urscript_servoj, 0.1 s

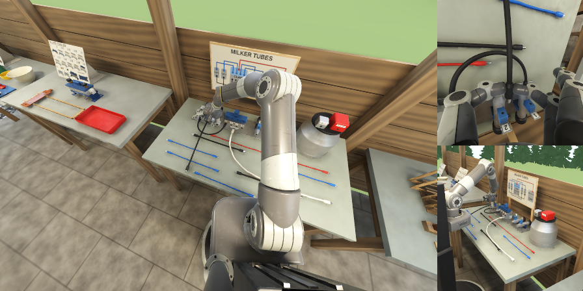R joints 3 53 27 84 -13 40 -67, 710 263 117, 13 37 -92, 31 86 39, 10, tips 0 -19 157, 30 95 176, 0 14 159, -30 95 176. Torso joints 826. Base. Head 2 56. Camera 12 159 863, 56 2 -83, 3 -100 0
servoj([0.0521, 0.9249, 0.4675, 1.4595, -0.2224, 0.6899, -1.1645])
rq_move(238)
set_thumb([0.000, -0.019, 0.157])
set_index([0.030, 0.095, 0.176])
set_middle([0.000, 0.014, 0.159])
set_ring([-0.030, 0.095, 0.176])
set_torso([0.826])
set_base([0.000, 0.000, 0.0000])
set_head([0.0349, 0.9780])

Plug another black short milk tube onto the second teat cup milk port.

servoj([0.0662, 1.0366, 0.4706, 1.4173, -0.2157, 0.5867, -1.1850])
rq_move(255)
set_thumb([0.000, -0.003, 0.147])
set_index([0.030, 0.094, 0.176])
set_middle([0.000, -0.011, 0.143])
set_ring([-0.030, 0.095, 0.177])
set_base([0.000, 0.000, -0.0001])
set_head([0.0347, 0.9765])
